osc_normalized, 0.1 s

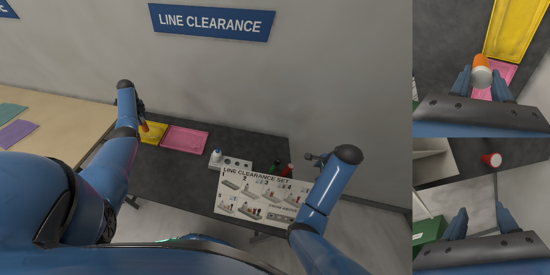R 534 -418 1091, 21 -15 -97, 98 1 21, 56. L 629 546 1109, 0 0 -100, 100 4 0, 40. Base. Camera 104 19 1750, 60 15 -78, 24 -97 0

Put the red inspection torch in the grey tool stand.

[0.086, 0.062, -0.087, 0.038, 0.052, -0.002, -0.20, 0.000, 0.000, 0.000, 0.000, 0.000, 0.000, 0.21, 0.000, 0.000, 0.000]
